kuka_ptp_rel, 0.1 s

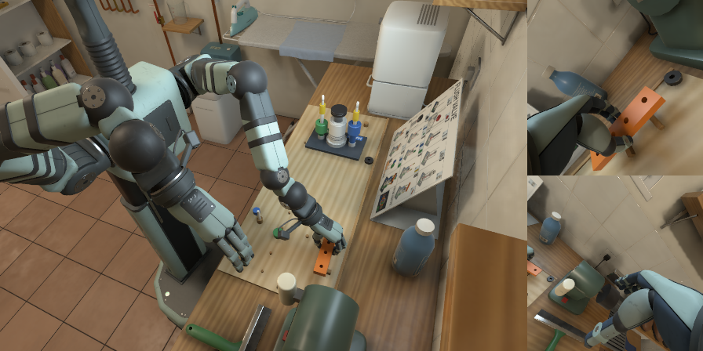R joints 153 28 54 89 67 -23 -31, 538 -190 417, 0 0 -100, 100 0 0, 81, tips 13 -10 103, 18 89 104, 3 90 105, -11 90 102. L joints 116 -11 23 82 33 2 19, 609 67 69, 1 0 -100, -97 -23 -1, 27, tips 13 -18 104, 20 -57 105, 6 -58 105, -9 -34 51. Torso joints 828. Base. Camera 786 -354 883, -44 50 -75, 81 57 -9

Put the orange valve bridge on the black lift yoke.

R: PTP_REL {A1 -0.04, A2 -0.07, A3 0.00, A4 -0.07, A5 -0.01, A6 -0.01, A7 0.00}
L: PTP_REL {A1 2.59, A2 1.43, A3 0.59, A4 2.67, A5 2.00, A6 -1.05, A7 2.39}
L: GRIP(11.9)
L: SET_ring({ring_x 0.0, ring_y -1.0, ring_z -2.2})
